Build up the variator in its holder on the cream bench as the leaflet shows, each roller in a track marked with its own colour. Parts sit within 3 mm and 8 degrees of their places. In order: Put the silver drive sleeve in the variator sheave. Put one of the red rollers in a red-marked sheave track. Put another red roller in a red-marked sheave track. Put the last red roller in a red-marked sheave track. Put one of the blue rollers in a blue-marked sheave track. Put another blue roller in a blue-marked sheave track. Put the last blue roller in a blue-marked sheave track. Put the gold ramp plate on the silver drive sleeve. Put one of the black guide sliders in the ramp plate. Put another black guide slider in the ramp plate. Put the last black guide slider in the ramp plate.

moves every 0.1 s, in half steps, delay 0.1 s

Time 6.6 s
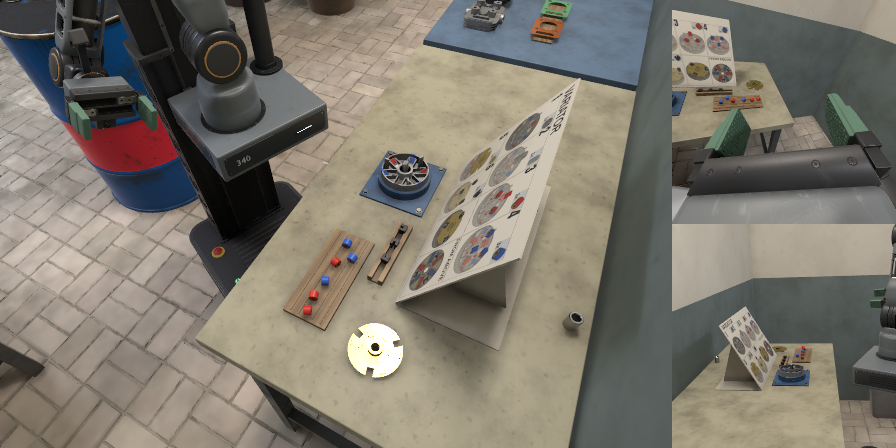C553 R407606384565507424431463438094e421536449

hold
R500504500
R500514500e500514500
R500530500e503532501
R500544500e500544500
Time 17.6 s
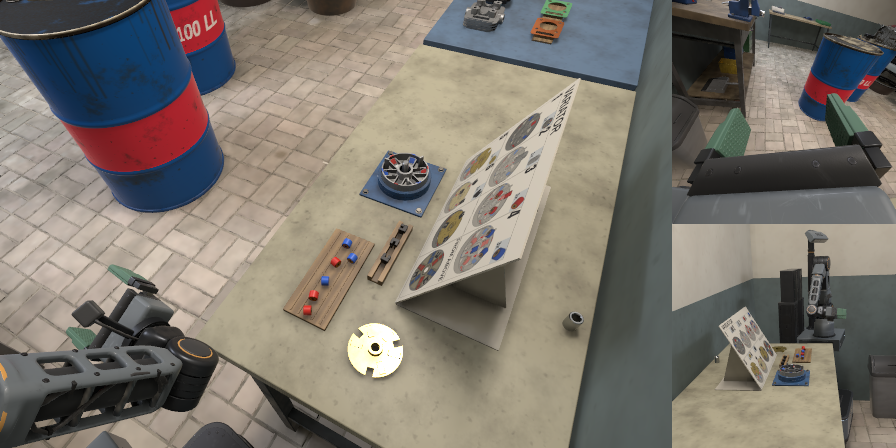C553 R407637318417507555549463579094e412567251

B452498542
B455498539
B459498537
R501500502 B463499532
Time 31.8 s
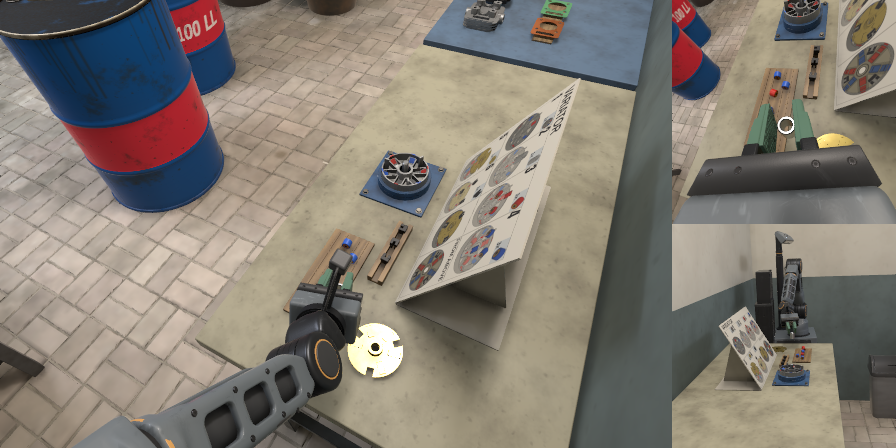C553 R496647334520547586597500477023e447569238

B517500483
B521500479
R500500500 B525499476
B529499473
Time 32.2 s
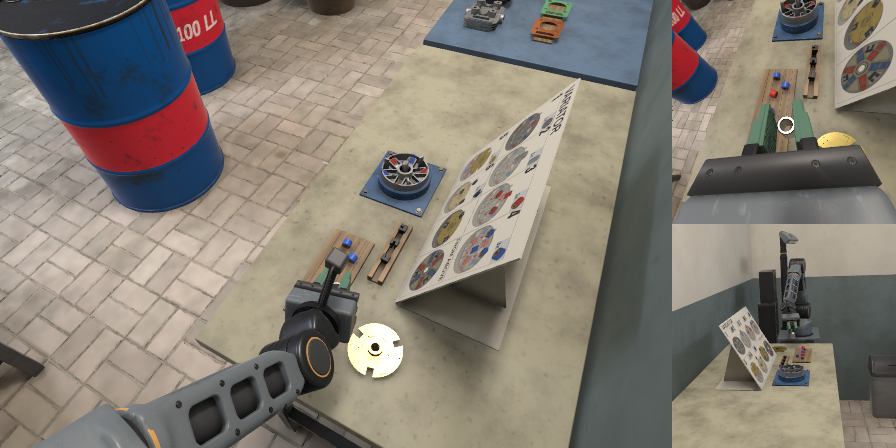C553 R495647334524547585596500472023e442569241

B532499470
B536499468
B539499463
R500500500 B543498460
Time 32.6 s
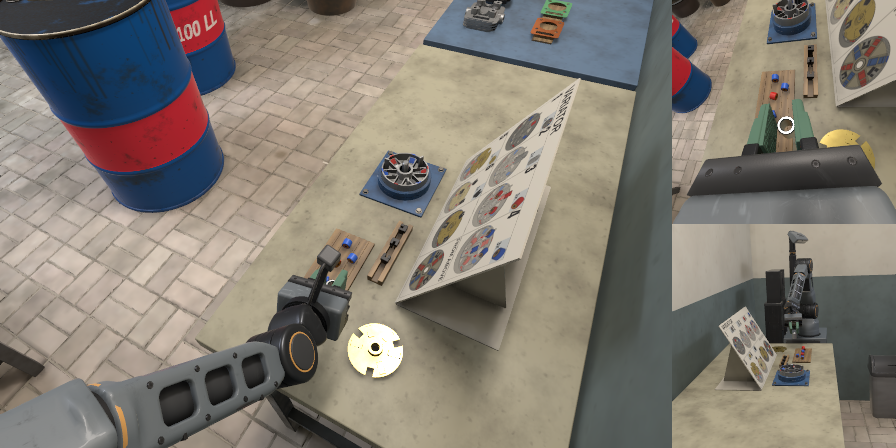C553 R494647335532547583593500464023e433569247

B546498456
B549498454
R500500500499502498500 B552498452
B555497448
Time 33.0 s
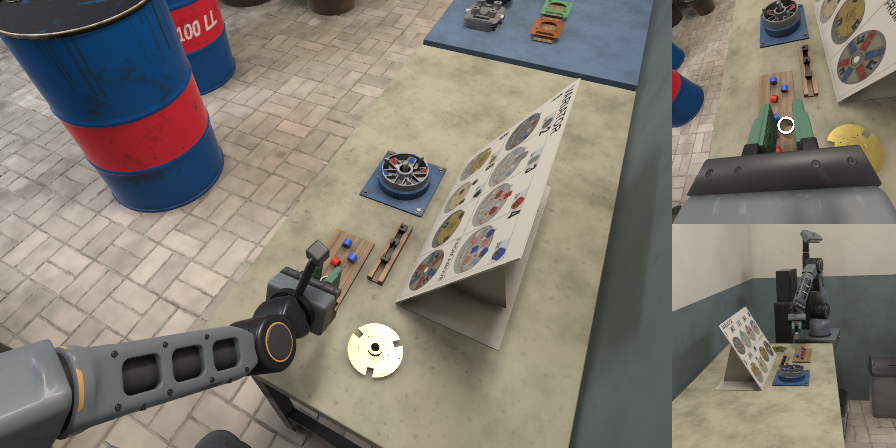C553 R491647338543547577587500451023e416569261

R498498501500500500500 B558497445
B561497443
B563496442
B565496438
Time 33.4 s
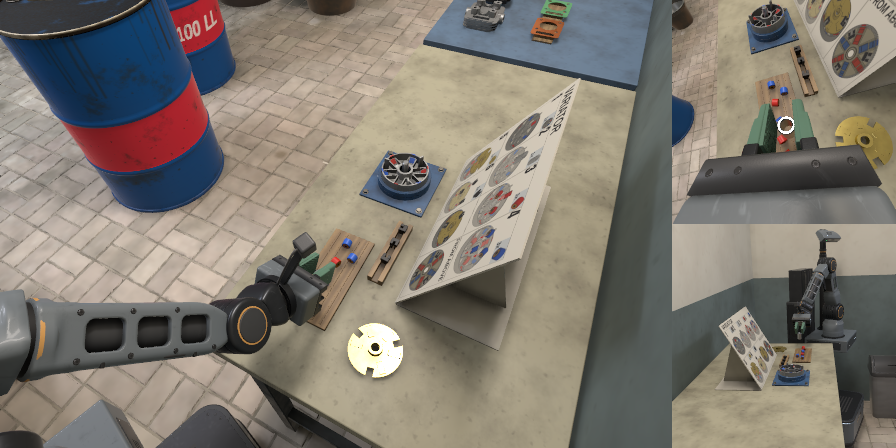C553 R489647341555547569578500437023e402569277

B567496438
B569496437
B571495434
B573495431
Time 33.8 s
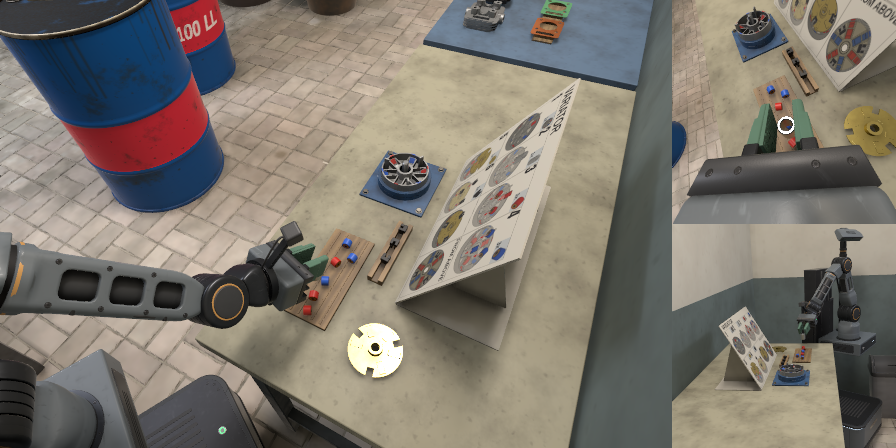C553 R487647344566547559567500425023e392569293

R500500500 B574495431
B576495431
B576495429
B577494428
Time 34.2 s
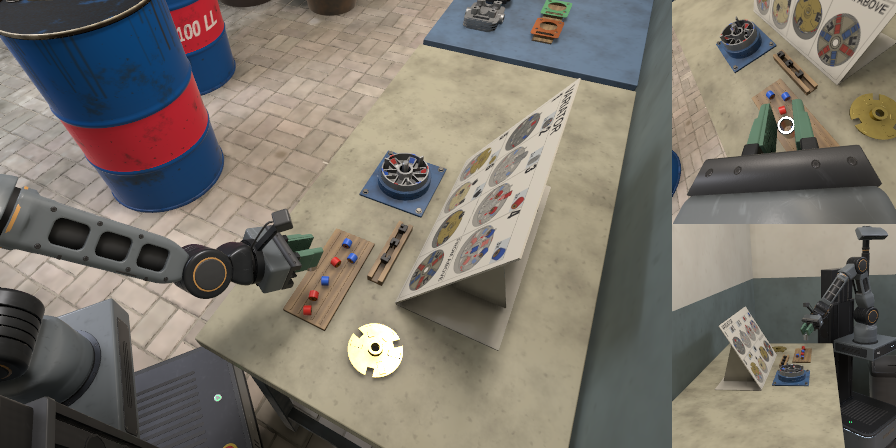C553 R486647348577547544550500413023e382569318

B578494427
B579494428
B579494428
B578494427
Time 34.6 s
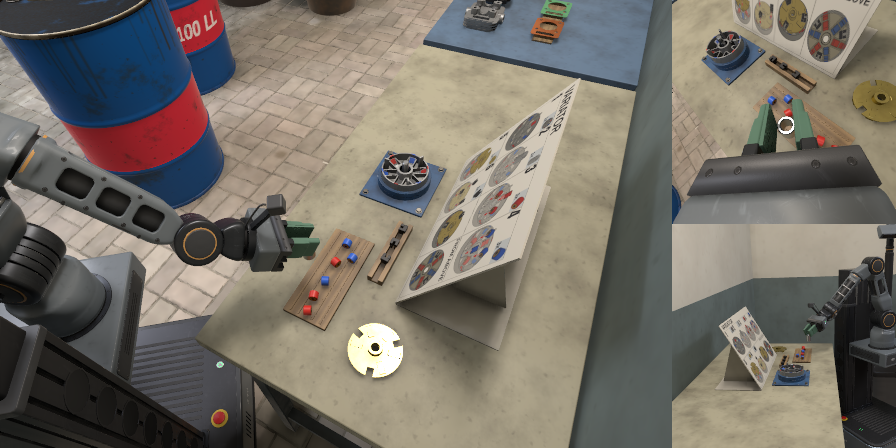C553 R485647354584547527530500405023e378569346

B578494428
B578494428
B578494428
B577494430
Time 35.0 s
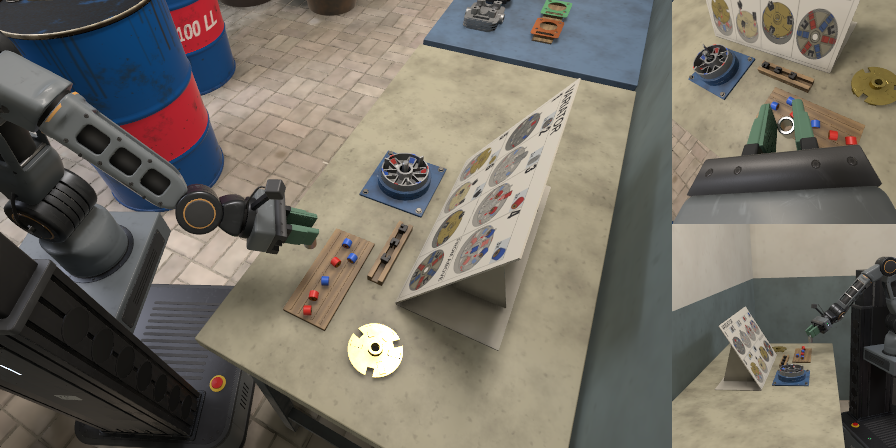C553 R485647359588547507508500400023e379569375

B576495431
B575495432
B573495433
B572495434
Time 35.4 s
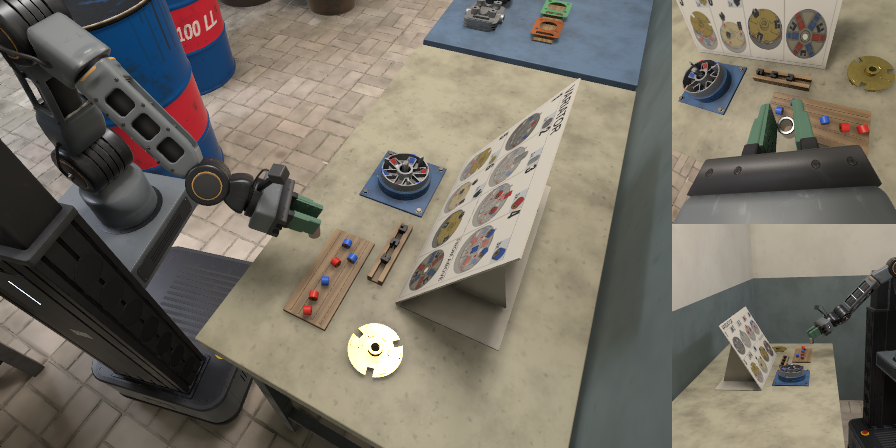C553 R487647364587547486485500401023e389569408

B571495437
B569496439
B566496441
B564496442
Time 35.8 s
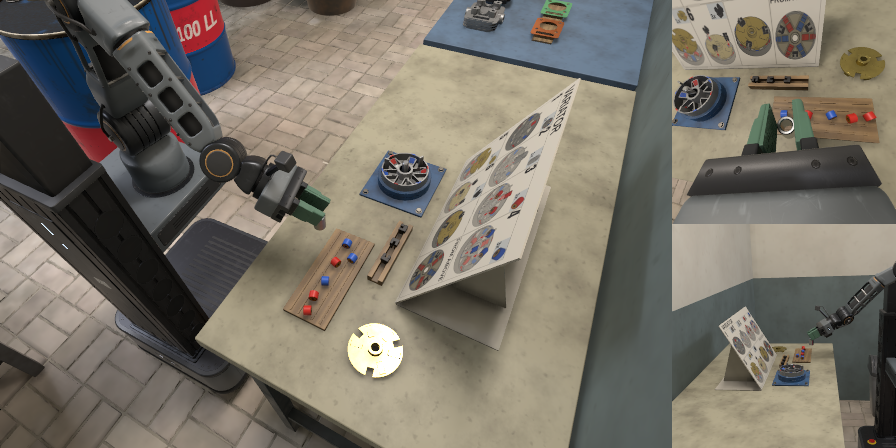C553 R489647368584547471468500405023e398569425

B562496444
B560497448
B557497451
B554497452
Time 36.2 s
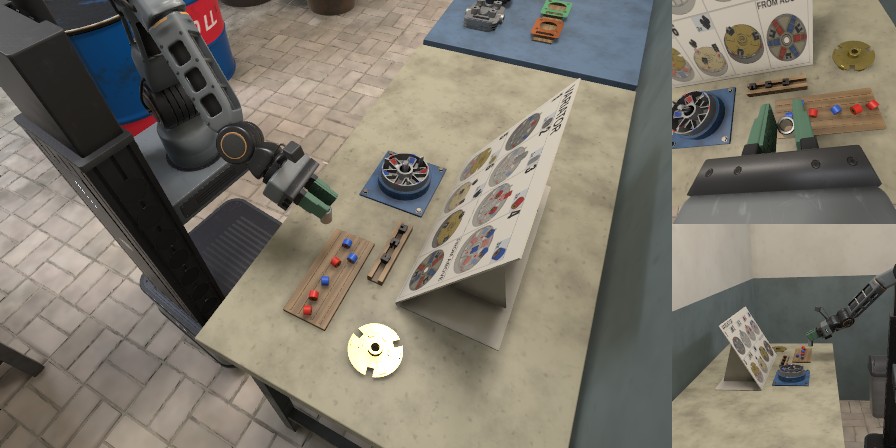C553 R492647371577547457452500412023e413569443

B551498454
B548498459
B545498461
B542498463
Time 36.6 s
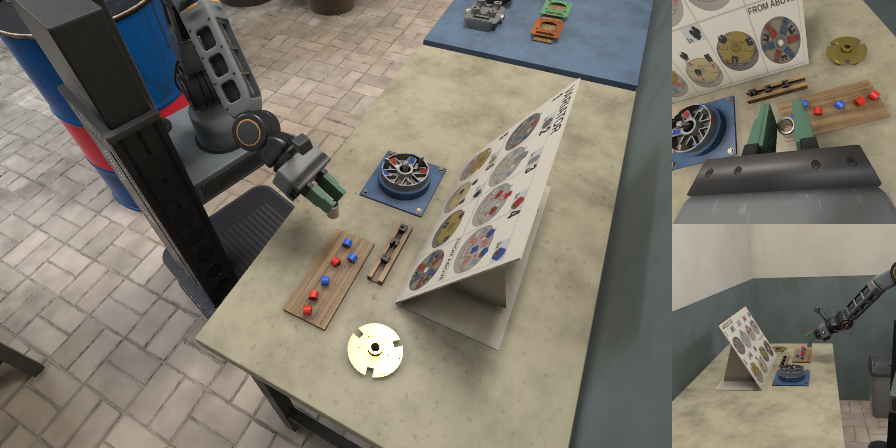C553 R495647373570547447440500420023e427569456

R500500500 B539499468
B535499471
B531499474
R500500500 B527500476
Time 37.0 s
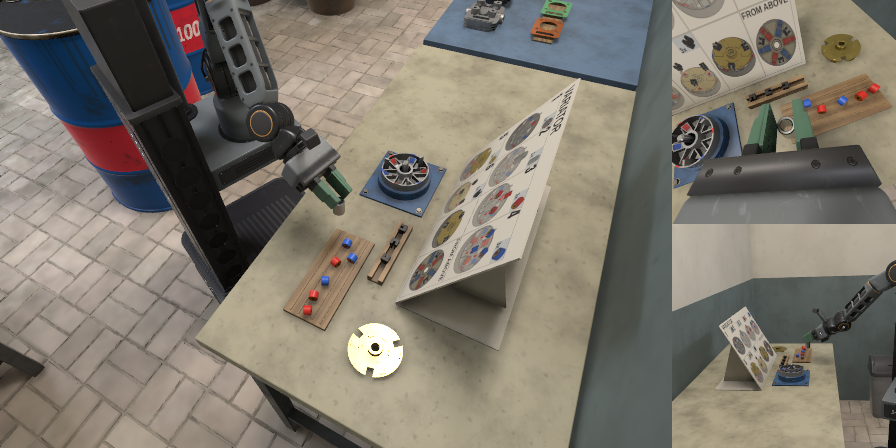C553 R497647375564547439431500427023e439569465

B524500481
B521500483
R500500500 B517500485
B513500489
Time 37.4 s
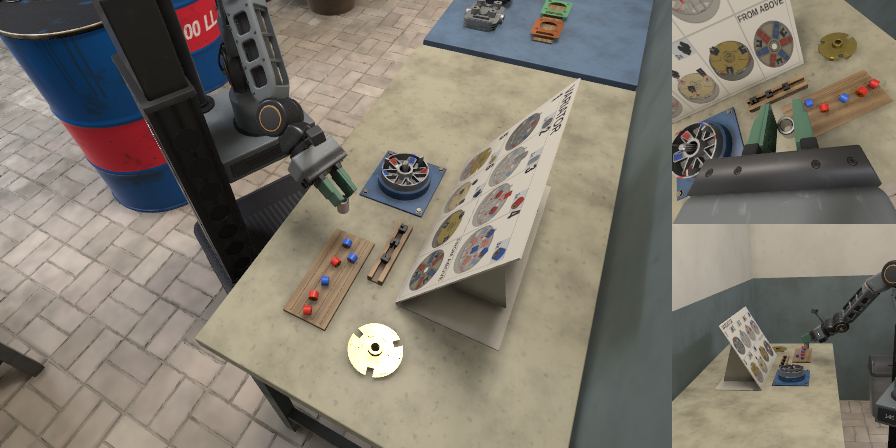C553 R499647375560547435427500432023e446569469

R500500500 B508500491
B504500494
hold
hold
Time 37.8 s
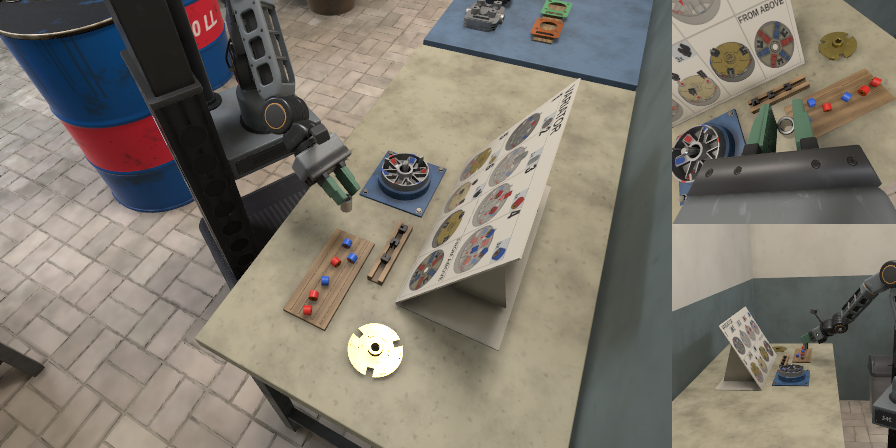C553 R500647376559547434425500434023e450569471

R504502507503500501500 B500500500
R513504516507500503500
R525508531513498506500
R533514546518498510500
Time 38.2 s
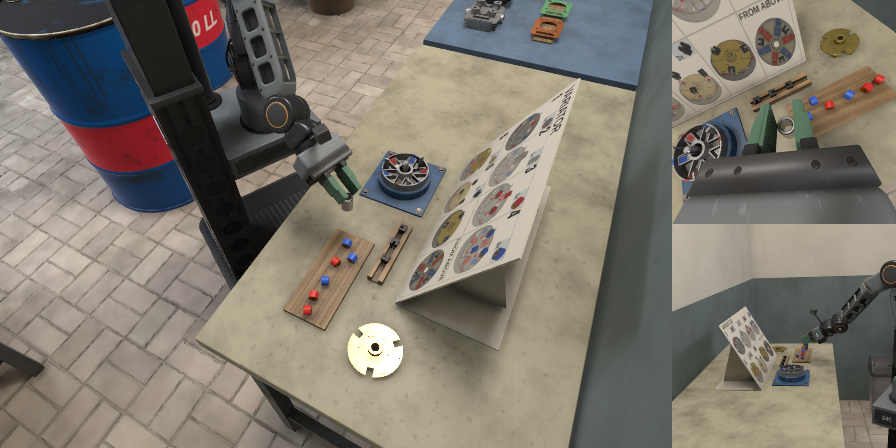C553 R502648378558549435425501434023e450569472

R539514558522502512500
R540512567522506515500
R536506565514512517500
R530502557507514514500
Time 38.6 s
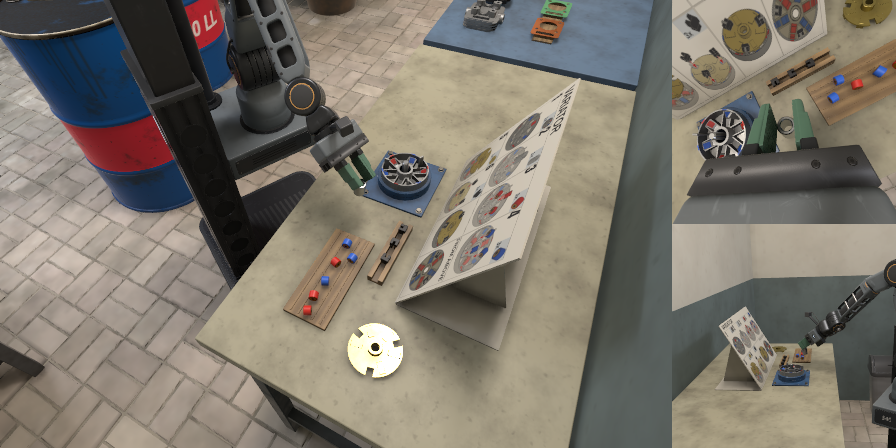C553 R509650389553562442424504435023e450567477

R521502543502512511500
R513502527499508506500
R512500518497506502500
R511500517494506502500
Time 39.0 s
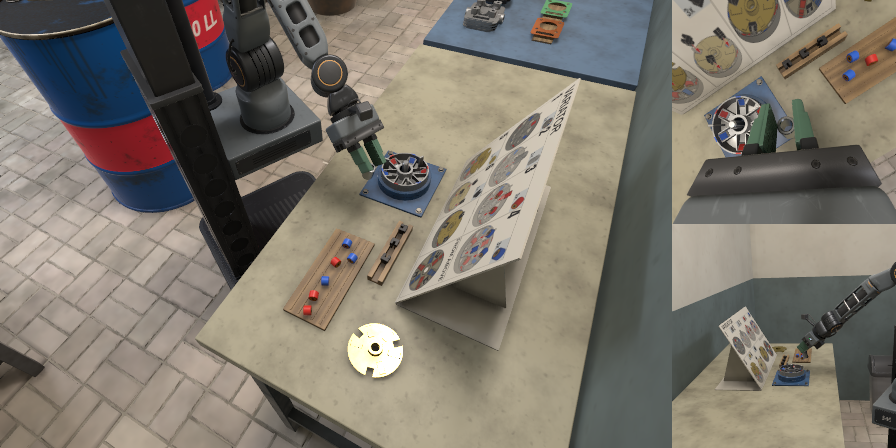C553 R514650399542568440418499442023e450567483

R509500518493506500500
R514498524493506500500
R527496537488508496500
R536490548481508493500
